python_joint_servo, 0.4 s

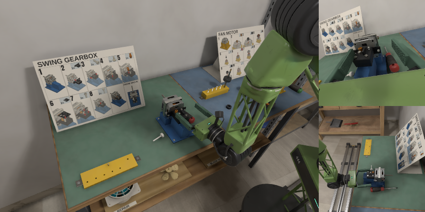R joints -9 42 144 -127 93 5, 725 -86 114, 72 -69 0, -69 -72 -1, 104. Torso joints 562. Base. Camera 795 535 680, 7 -74 -67, -98 -16 8
arm.servo_j([-0.163, 0.725, 2.508, -2.215, 1.625, 0.081])
arm.gripper.move(0.104)
torso.move(0.562)
base.move(0.000, 0.000, 0.000)

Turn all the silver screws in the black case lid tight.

arm.servo_j([-0.152, 0.726, 2.504, -2.186, 1.622, 0.071])
base.move(0.000, 0.000, -0.001)
